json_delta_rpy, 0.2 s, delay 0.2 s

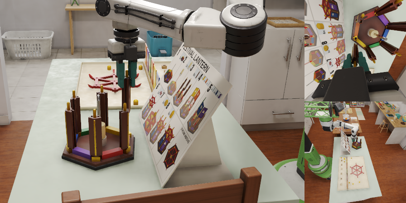R 679 84 184, 0 0 -100, 97 22 0, 22. Base. Camera 767 1096 557, -15 -91 -39, -99 15 2

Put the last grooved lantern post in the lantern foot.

{"arm": {"position": {"x": 0.1, "y": 2.8, "z": -15.9}, "rotation": {"roll": -0.2, "pitch": -0.2, "yaw": 0.6}, "grip": 0.00}}
